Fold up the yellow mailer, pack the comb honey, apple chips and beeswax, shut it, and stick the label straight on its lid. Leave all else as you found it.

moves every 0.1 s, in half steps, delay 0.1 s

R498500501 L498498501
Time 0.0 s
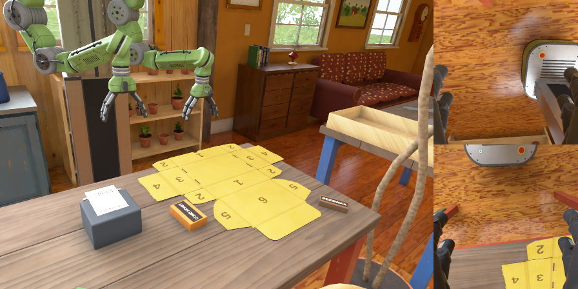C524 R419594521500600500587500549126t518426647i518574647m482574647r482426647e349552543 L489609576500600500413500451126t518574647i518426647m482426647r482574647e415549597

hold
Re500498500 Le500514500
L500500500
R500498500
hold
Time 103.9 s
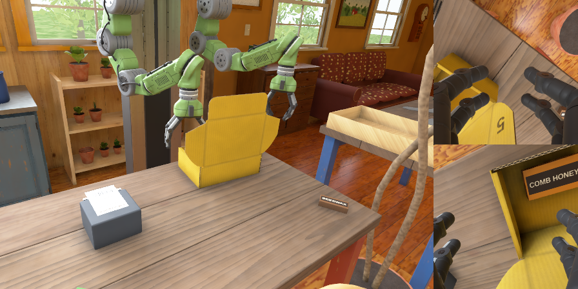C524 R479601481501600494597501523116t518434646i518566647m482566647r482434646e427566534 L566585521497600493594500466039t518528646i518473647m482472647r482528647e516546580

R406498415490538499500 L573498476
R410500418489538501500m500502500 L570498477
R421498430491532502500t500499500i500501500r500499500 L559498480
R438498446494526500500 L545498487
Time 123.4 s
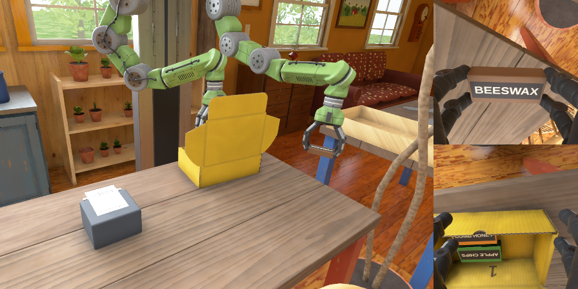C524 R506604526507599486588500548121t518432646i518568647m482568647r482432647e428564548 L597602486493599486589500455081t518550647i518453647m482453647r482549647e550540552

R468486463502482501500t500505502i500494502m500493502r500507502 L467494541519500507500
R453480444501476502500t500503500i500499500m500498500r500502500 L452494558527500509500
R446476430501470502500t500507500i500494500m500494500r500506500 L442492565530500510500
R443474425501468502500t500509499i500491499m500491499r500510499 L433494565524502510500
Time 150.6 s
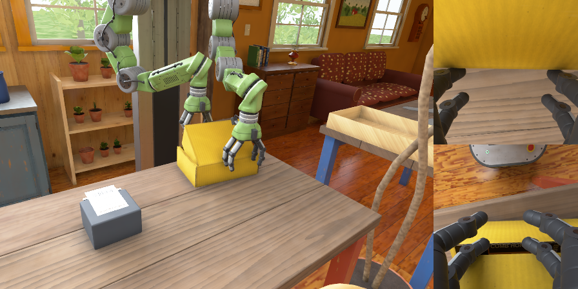C524 R488607516500600500590500545039t518473646i518528647m482528647r482472647e422567549 L530614476500600500589500545092t519554646i518446647m482446647r482554647e516551552

R509514482487500493500m500500499
R501514496499500498500r500501499
R498514501500500500500 Li500498500
R498514506498500499500 L499496504
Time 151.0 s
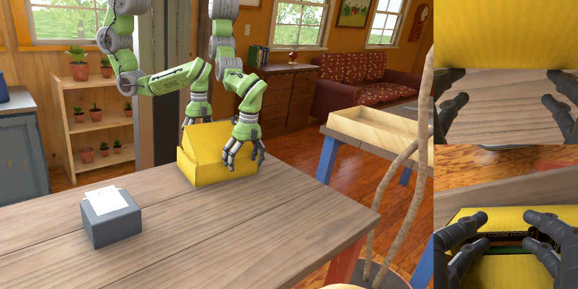C524 R490611511504600492589500545039t518473646i518528647m482528646r482473647e422570549 L530614476500600500589500545092t519554646i518446646m482446647r482554647e516551552

Re486472507 L502486499
Re490470506 L505468497
Re491470504 L503442511
Rr500499500e491470504 L496422530i500501501
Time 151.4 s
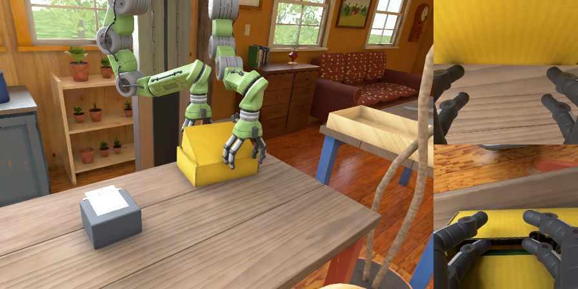C524 R490613512505600491589500545039t518473646i518528647m482528646r482473646e421571550 L530609476500600500589500545093t519554646i518445646m482446647r482554647e516549553

Rm500500501e491470504 L483420547i500501501
Re491470504 L472430561i500501500
Re491470504 L469452562
Re491470504 L474472553
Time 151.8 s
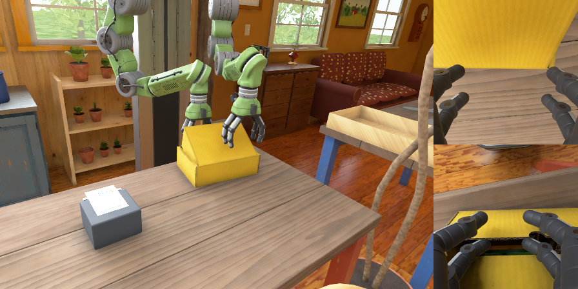C524 R490613512504600491589500545039t518473646i518528647m482528647r482473646e421571550 L527595485500600499590500545092t519554646i518445647m482446647r482554647e514547560

Re491470504 L486488531
Re491470504
Re491470504 L498502501
Re490470506
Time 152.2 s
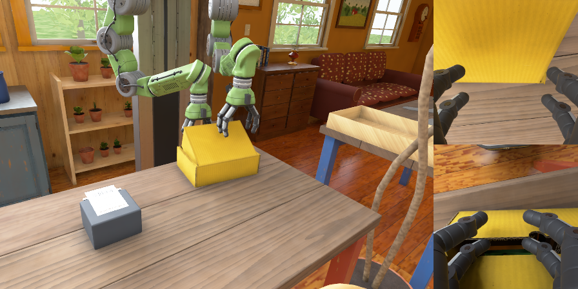C524 R490613512505600491589500545039t518473646i518528647m482528647r482472646e421571550 L524591492500600500590500545092t519554646i518446647m482446647r482554647e512546566

Re491470504
Rm500501500e491470504
Re491470504
Re491470504
Re491470504
Re491470504
Rm500500499e491470504
Re491470504
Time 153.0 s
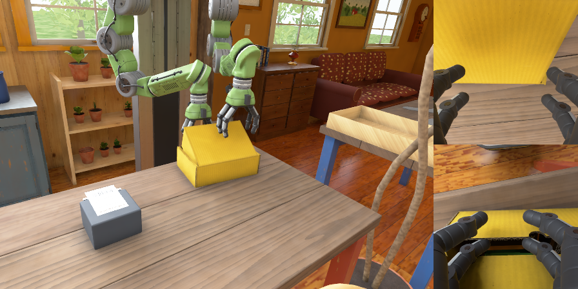C524 R490613512504600491589500545039t518473646i518528647m482527646r482472646e421571550 L524591492500600500590500545092t519554646i518446647m482446647r482554647e512546566

hold
Rr500499501
R500500500498500499500 L497504505
R498500499497500497500 L495514513500498500500
R498502501497500497500m500501501r500499500 L492520516
R498502501496500499500 L491520518
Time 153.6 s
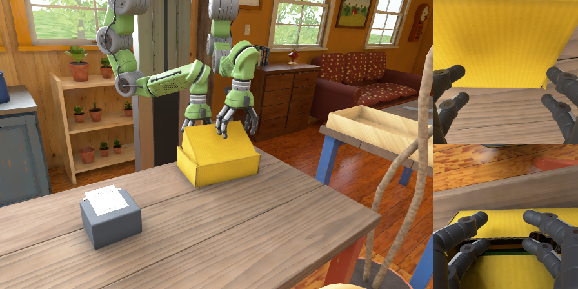C524 R490613511506599490589500545039t518473646i518528647m482528646r482472647e420571550 L523594494500600500589500545092t519554646i518446647m482446647r482554647e512547568

R499500502494500498500 L491518518
R499500502493500496500 L494516515
R499502502493500496500 L495514513
R499502504493500496500 L495514511
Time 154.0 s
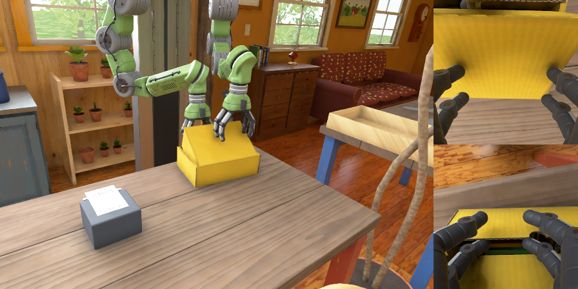C524 R490614511508598484589500545039t518473646i518528647m482528647r482472647e417572551 L521598497500600500589500546092t519554646i518446646m482446647r482554647e511550572

R499498502493500496500 L493516511
R498496501495500497500 L495514511
R497496503495500497500 L495514511
R499496504495500497500r500500499 L496512509
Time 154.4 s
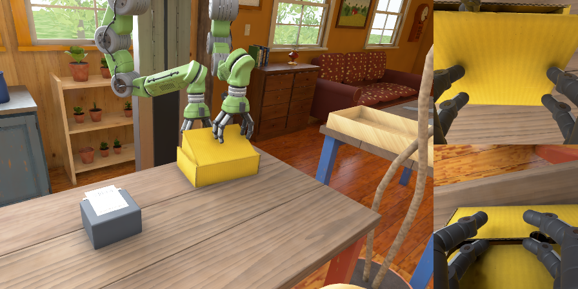C524 R490613512510598481589500546039t518473646i518528647m482529647r482471647e415572552 L521600498499600500589500546092t519554646i518445646m482446647r482554647e511551573

R499492504m500499500 L496512509
R496486507r500501499 L496512509
R493482513r500501500 L495514511
R491480518 L495516513i500501501
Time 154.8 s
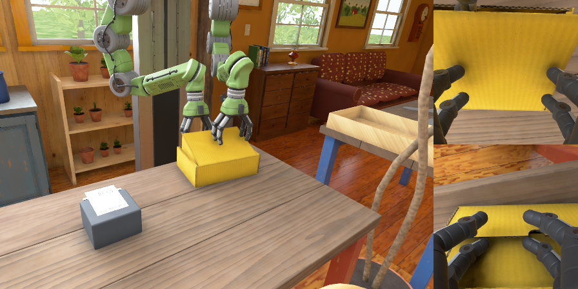C524 R489612513511597479589500546039t518473646i518528647m482528647r482472646e413572552 L520602500499600500589501546092t519554646i518445646m482446647r482554647e510552575

R486478529 L493518513
R480476538503500503500 L492522514
R468476519509492506500t500501500i500498500m500497499r500502500 L492522516
R456476472512476509500t500506499i500491498m500490497r500508498 L492524514
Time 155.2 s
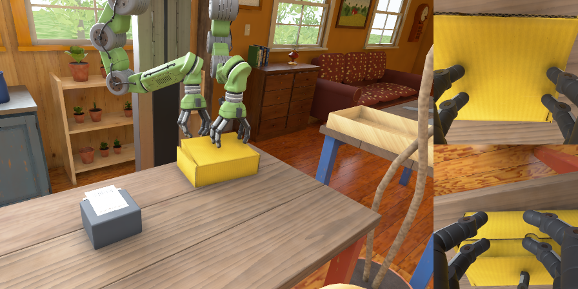C524 R485606518510598482588500548039t518473646i518527647m482527647r482473646e410570553 L518607502500600500589500546092t519554646i518445647m482446647r482554647e510555578

R448476439512466511500t500503500i500497500m500497500r500503500 L495524511
R444478429512462511500t500504499i500494499m500495499r500505499 L496518509
R445478428512462511500t500500501i500500501m500501501r500499501 L498514508
R445478428510462511500t500502500i500497500m500497500r500503500 L499510504i500501500
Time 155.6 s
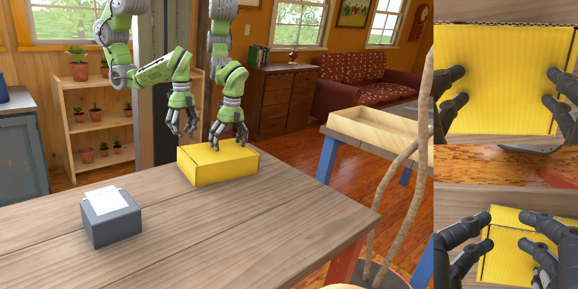C524 R474602506507599492574500567029t518477646i518522646m482522646r482478646e412566556 L518610504500600500589500545092t519554646i518446647m482446647r482554647e509556580

R449478435510466511500t500506499i500492498m500491498r500508498 L499502502
R458482446508472510500t501500500i500499500m500500501r500500501 L499490502i500500499
R472488464504480507500t500505499i500493498m500494499r500506499 L512478503500512500500t500495501i500504500m500505500r500495500
R487494486t500498501i500504501m500504501r500497501 L531466508500532500500i500504500m500504500
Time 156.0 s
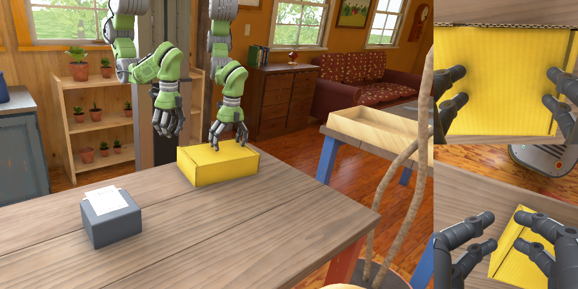C524 R464598493501600500556499583022t519480646i518518645m482518646r482481646e419559552 L518609504500600500590500544091t519553646i518447647m482446647r482554647e509556580

R496498499t500499501i500504501r500498501 L544462514500548500500i500505500m500504500r500495500
L548462515500554500500i500505500m500505500r500495500
L544466512500548500500t500494500i500505500r500495500
L535472507500538500500t500492500i500505500m500505500r500495500
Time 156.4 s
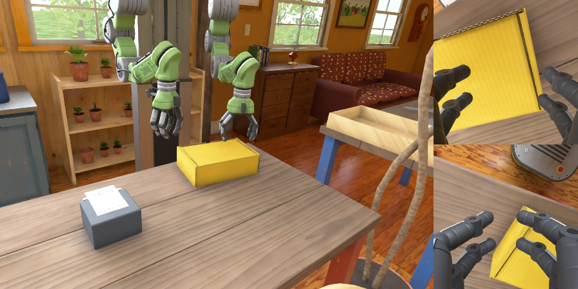C524 R463597492500600500555500584026t518479647i518521646m482520646r482479647e420558551 L528601507500600500600500507078t519548647i518453647m482453647r482547647e511554580

L523480506501526498500t500498500i500505500m500505500r500495500
Lt499500500i500504500m500505500r500496500
L499498502500502500500t500498500i500503500r500497500
Li500504500m500504500r500496500
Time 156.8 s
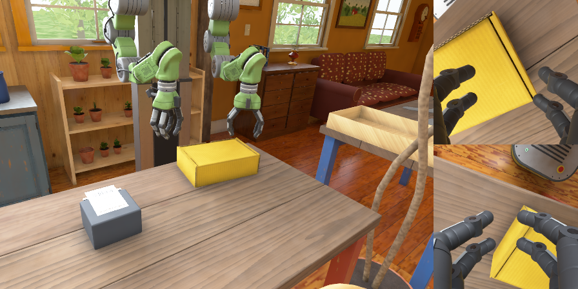C524 R463597492500600500555500584026t518479647i518521646m482521646r482479647e420558551 L531599507500600500600500495069t518544647i518458647m482458647r482542647e512554580

Lt500492499i500511499m500510499r500489499
L499500502t500499500i500502500m500502500r500498500 B500498501
Lt500501500i500497500m500498500r500503500 B500492502
B499482503
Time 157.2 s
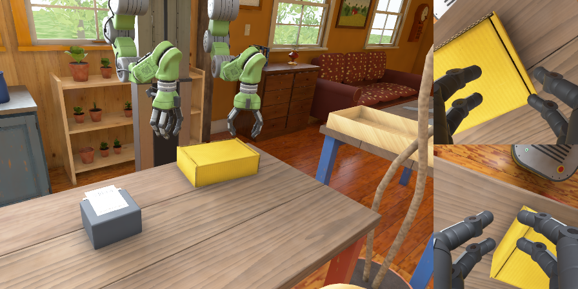C524 R463597492500600500554500584026t518479647i518521646m482521646r482479647e419558551 L531599507500600500600500495061t519540647i518462647m482462647r482538646e511554579

B499472504
B499464506
B498456508
B498450509
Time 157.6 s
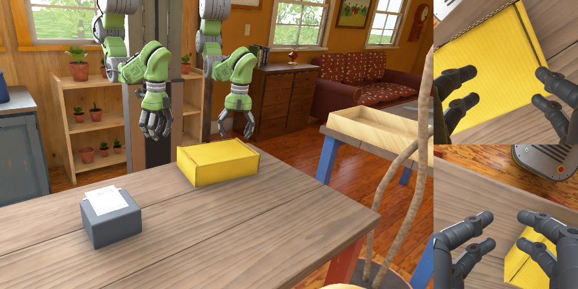C524 R451597485500600500553500585026t518479647i518521646m482521646r482479647e406558543 L519599501500600500600500497065t519541647i518459647m482460646r482541646e498554573

B498446509
B498442510
B498440511
B498439511
